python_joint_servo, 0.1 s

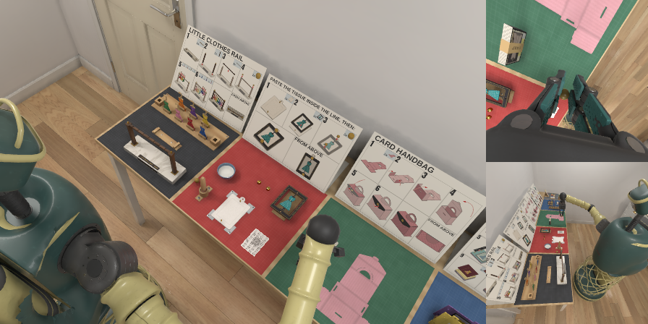R joints 118 107 82 117 -88 -110 101, 416 -688 149, 0 1 -100, -100 0 0, 17. Torso joints 529. Base. Camera -83 -691 1310, 51 26 -82, 50 -86 4
arm.servo_j([2.063, 1.872, 1.430, 2.045, -1.544, -1.926, 1.761])
arm.gripper.move(0.017)
torso.move(0.529)
base.move(0.000, 0.000, 0.000)

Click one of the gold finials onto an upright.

arm.servo_j([2.025, 1.817, 1.543, 2.051, -1.473, -1.989, 1.837])
arm.gripper.move(0.000)
torso.move(0.528)
